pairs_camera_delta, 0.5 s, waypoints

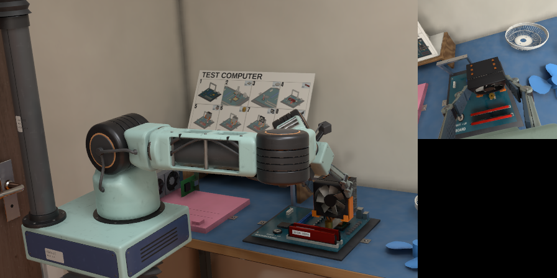R 306 125 1708, 43 54 73, 83 8 -55, 91. Base. Camera 726, -8 -96 -27

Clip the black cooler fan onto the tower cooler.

position x=+0 y=-2 z=+0 rotation rx=-1.0 ry=-0.1 rz=+0.9 grip=-8 | base forward=+0 left=+0 turn_left=+0.0
